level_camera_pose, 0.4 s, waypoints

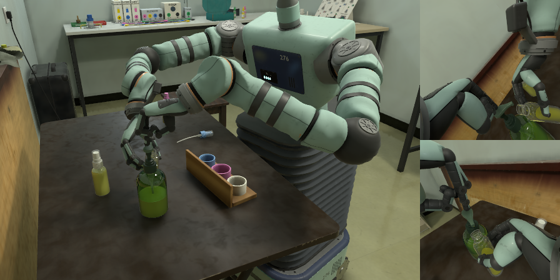R -143 393 694, 59 69 -41, -73 24 -64, 25, tips 11 19 104, 18 56 106, 3 57 106. L -133 321 644, -33 94 -6, 93 34 17, 0, tips 18 -37 68, 14 -40 105, 5 -37 63. Base. Camera 1235, 0 44 90, 100 1 0
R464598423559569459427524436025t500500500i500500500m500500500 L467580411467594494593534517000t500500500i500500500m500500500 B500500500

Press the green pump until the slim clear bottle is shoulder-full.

R464598423559569459427524436010t503530489i499480493m501489496 L466585411t500499500i500500501
